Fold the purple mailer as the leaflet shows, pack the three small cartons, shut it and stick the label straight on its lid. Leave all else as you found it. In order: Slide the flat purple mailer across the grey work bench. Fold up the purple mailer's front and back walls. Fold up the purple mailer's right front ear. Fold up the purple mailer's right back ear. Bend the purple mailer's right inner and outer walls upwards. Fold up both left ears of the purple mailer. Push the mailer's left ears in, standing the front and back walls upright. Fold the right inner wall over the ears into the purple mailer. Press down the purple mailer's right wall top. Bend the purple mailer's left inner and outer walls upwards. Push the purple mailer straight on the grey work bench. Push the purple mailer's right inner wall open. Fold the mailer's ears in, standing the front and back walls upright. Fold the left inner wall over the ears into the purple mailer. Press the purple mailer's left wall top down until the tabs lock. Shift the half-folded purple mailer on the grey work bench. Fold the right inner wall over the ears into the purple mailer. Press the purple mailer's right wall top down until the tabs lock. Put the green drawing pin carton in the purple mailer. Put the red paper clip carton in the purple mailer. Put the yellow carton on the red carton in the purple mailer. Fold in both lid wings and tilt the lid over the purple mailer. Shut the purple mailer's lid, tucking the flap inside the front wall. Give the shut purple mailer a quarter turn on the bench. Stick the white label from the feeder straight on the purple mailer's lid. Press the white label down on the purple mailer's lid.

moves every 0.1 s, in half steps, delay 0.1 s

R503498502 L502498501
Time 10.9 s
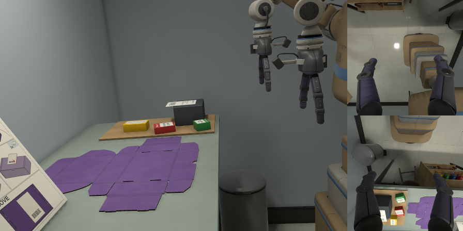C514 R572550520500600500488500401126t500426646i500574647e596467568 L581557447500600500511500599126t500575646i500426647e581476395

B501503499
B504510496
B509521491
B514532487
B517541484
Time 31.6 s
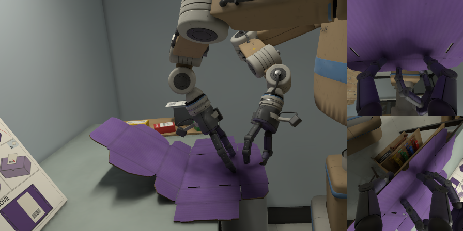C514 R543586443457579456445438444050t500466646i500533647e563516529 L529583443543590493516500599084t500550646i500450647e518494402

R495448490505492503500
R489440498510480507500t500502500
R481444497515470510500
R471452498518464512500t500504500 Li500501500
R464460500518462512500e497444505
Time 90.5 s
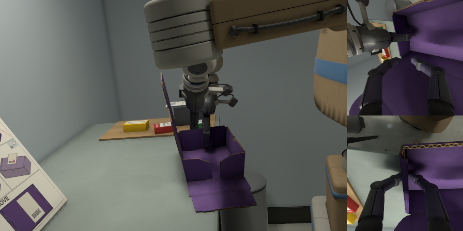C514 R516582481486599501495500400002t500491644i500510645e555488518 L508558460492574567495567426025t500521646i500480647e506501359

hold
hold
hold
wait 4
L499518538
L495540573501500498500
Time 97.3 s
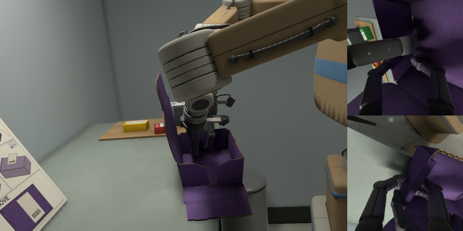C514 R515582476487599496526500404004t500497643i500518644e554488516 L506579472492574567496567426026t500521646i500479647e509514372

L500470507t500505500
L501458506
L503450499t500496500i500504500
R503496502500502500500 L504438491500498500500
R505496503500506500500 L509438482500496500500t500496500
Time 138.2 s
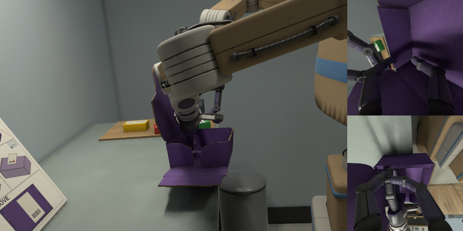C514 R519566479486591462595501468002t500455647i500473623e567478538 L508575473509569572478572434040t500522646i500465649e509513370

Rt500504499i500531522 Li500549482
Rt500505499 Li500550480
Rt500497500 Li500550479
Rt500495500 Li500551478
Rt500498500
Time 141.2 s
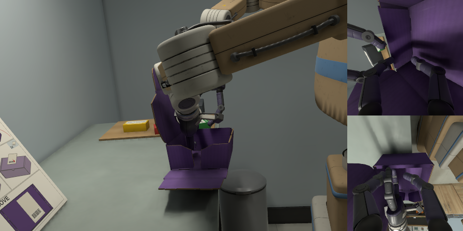C514 R520566478487591461595501469038t500450646i500504647e567478538 L508574474509569572478572434039t500522646i500467648e509513370

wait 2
Rt500516499i500483491
Rt500530496i500467478
Rt500542491i500459465
Rt500506501i500513507
Rt500506500
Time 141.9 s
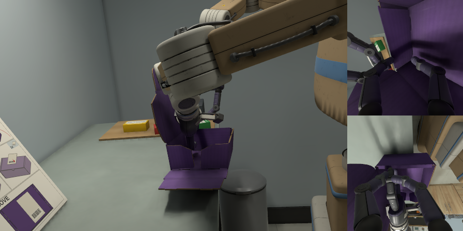C514 R519565479486591462595501469006t500456646i500479632e567478538 L508574473509569572477572434038t500522646i500467648e509513370

Rt500506500
Rt500505500
Rt500504500
hold
Rt500506500
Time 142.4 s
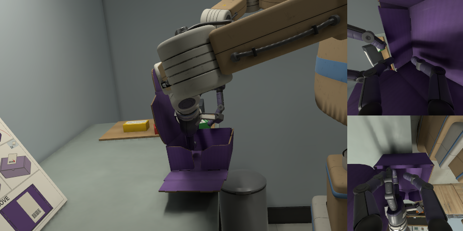C514 R520565478487591461595501469037t500450646i500503647e567478539 L508574473509569572478572434038t500522646i500467648e509513370

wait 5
Rt500514499i500485492
Rt500528496i500470479
Rt500541491i500460465
Rt500502500i500512506
Rt500506501
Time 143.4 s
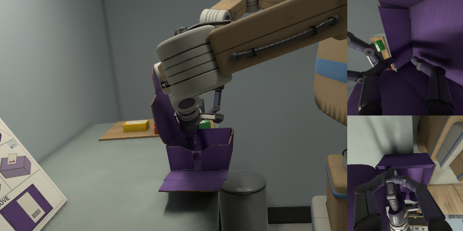C514 R519565479486591462595501469006t500456646i500479631e567478538 L508574473509569572477572434038t500522646i500467648e509513370

hold
Rt500506500 L505536492
Rt500503500i500505502 L505532492
L505530492
Rt500506500 L505528492
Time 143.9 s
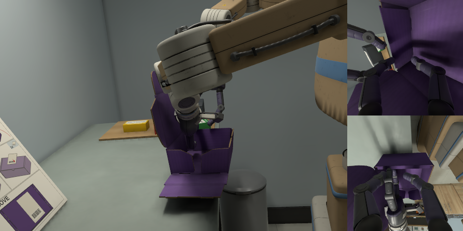C514 R520565478487591461595501469036t500451646i500503646e567478539 L508574473509569571478571434036t500522646i500470647e509513370

L504528493
L504526493
L504526493i500540483
Rt500516500i500527501 L504526491i500539484
R503500499501500498500t500509500i500540500 L504526491i500537485
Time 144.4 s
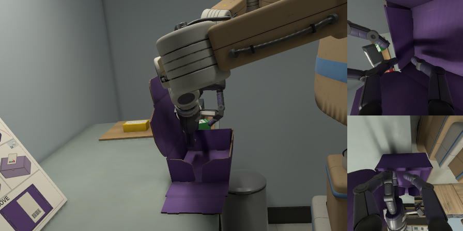C514 R520565478487591461595501469036t500451646i500504646e567478538 L509573474509570570477570433028t500522646i500478645e508511371

R500500500i500537500 L504528491489500502500
R502498501t500507500 Li500535486
R500498500 Li500535487
R499498502t500507500 Li500534487
R497498501 Li500534488
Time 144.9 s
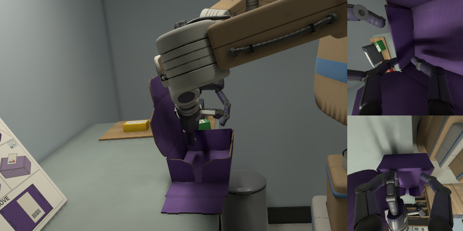C514 R519565479487592462595500469070t500456646i500543647e567477538 L509572474509571570477570432027t500522646i500479645e508511371

hold
R499498502t500503499 Li500533488
R496496502t500502499
R496496502t500501499 Li500533488
R496496502 L504530491
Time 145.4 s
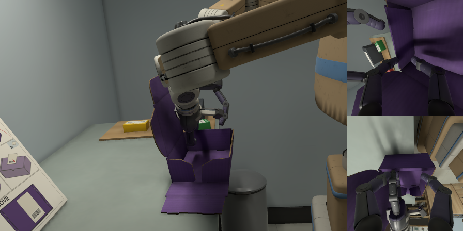C514 R518565479488592462595500469067t500460646i500544647e567478538 L509572474509571570477570432027t500522646i500478646e508511371

R496498502t500498500
R494498501t500497501
R496498502t500496501 Li500534488
hold
hold
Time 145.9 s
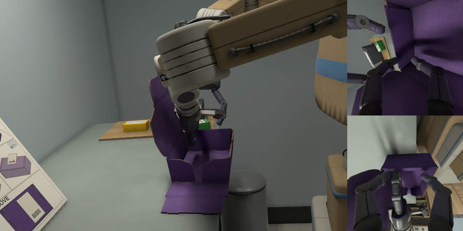C514 R517565480488592462595500469071t500456646i500544647e566477537 L509572473509571570477570432028t500522646i500478647e508511371

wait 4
Li500534487
hold
hold
R498500499500496500500t500501500i500499500
R496502499500490500500t500510499i500485498
R492504497498488499500t500504500i500496500
R492504497497488501500t500513498i500482497
R496508499t500498500i500505501
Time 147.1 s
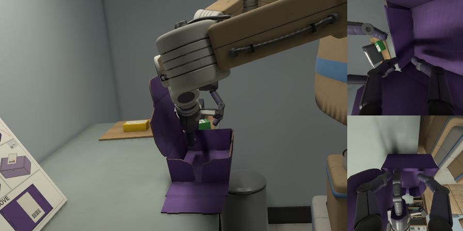C514 R515566479490591460597500476057t500462646i500536646e565478536 L509572473509571570477570432028t500522646i500478647e508511371

R500510500t500497500 Li500535486
R502512501i500509501
R502512501t500496500
Ri500503500
R502510501t500498500i500504501
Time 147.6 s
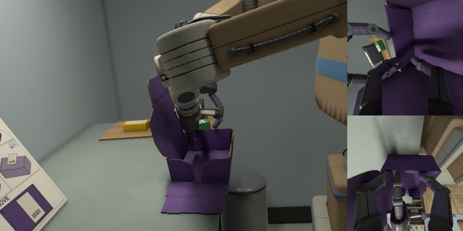C514 R515567479491591459597500477061t500460646i500538645e565480535 L509572473509571570477570432028t500522646i500478647e508511371

hold
Ri500504502
Ri500505502
hold
Ri500506502 Li500535485
R504512501
R504516501t500498501e495502492
R504520501i500507502e496504495
R504522501e494512494
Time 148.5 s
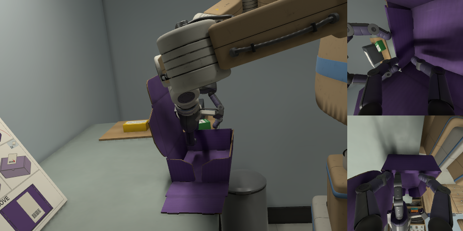C514 R515567479491591459597500477062t500460646i500538646e564479535 L509572474509571570477570432027t500522646i500478646e508511371

R504526501503498499500i500507502
R504528501i500508502
R504530501503500499500i500508503
hold
Li500534486
hold
Ri500508503
hold
Rt500496500
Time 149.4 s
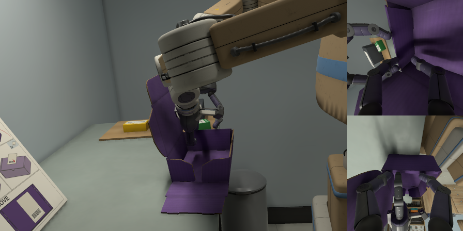C514 R514568479491591459598500478062t500460646i500539646e564479534 L509572474509571570477570432027t500522646i500479646e508511371

R506524502
R506520502i500509503
R504516501
R504512501i500510503 Li500534487
hold
Ri500511502
